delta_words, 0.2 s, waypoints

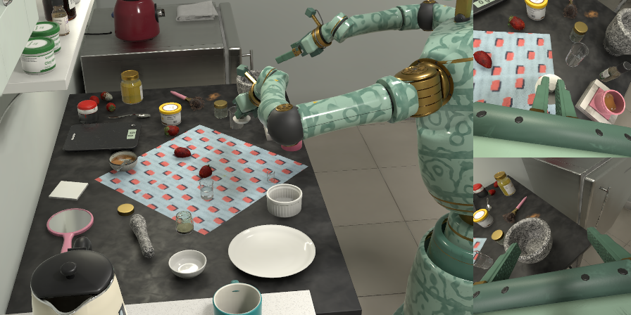R 136 853 2175, -75 52 41, 46 -2 89, 110. L -16 904 1844, -40 70 59, 83 0 56, 12. Base. Camera 1016, -2 49 87, 100 3 0

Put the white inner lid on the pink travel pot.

R right 0 L right 46 away 12 cw 7 close 5 B500500500
